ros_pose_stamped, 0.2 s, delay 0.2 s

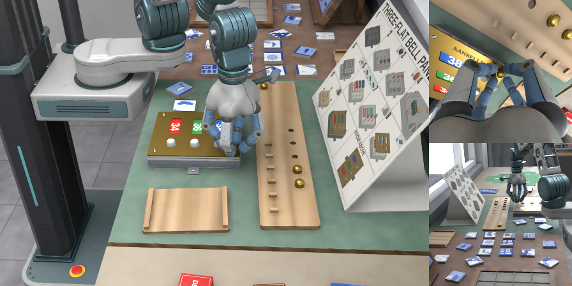R 415 -308 57, 0 0 -100, -22 -97 0, 23, tips 0 -21 157, 21 0 157, 0 21 157, -22 0 157. Base. Camera 457 -1209 725, -7 80 -59, 100 7 -3
pose: {position: {x: 0.4148, y: -0.3078, z: 0.0574}, orientation: {x: 0.994, y: -0.112, z: -0.001, w: 0.001}}
gripper: {position: 0.0232}
thumb: {thumb_x: 0.0000, thumb_y: -0.0211, thumb_z: 0.1575}
index: {index_x: 0.0209, index_y: 0.0000, index_z: 0.1574}
middle: {middle_x: 0.0000, middle_y: 0.0211, middle_z: 0.1573}
ring: {ring_x: -0.0217, ring_y: 0.0000, ring_z: 0.1572}
base: {forward: 0.0000, left: 0.0000, turn_left: 0.000}

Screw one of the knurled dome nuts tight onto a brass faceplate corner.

pose: {position: {x: 0.4147, y: -0.3083, z: 0.0579}, orientation: {x: 0.933, y: 0.360, z: -0.001, w: -0.001}}
thumb: {thumb_x: 0.0000, thumb_y: -0.0203, thumb_z: 0.1574}
index: {index_x: 0.0206, index_y: 0.0000, index_z: 0.1573}
middle: {middle_x: 0.0000, middle_y: 0.0207, middle_z: 0.1573}
ring: {ring_x: -0.0218, ring_y: 0.0000, ring_z: 0.1572}
